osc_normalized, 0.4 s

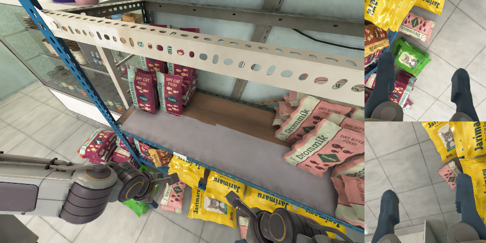R 292 -129 553, -1 11 -99, 100 -7 -1, 72. L 274 143 546, 16 -16 -97, -95 -31 -11, 72. Base. Head 24 52. Camera 229 31 1017, 56 25 -79, 41 -91 0

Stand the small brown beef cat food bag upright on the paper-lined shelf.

[0.000, 0.000, -0.124, 0.000, 0.000, 0.000, -1.00, 0.000, 0.000, -0.125, 0.000, 0.000, 0.000, -1.00, 0.000, 0.000, 0.000, 0.000, 0.000]
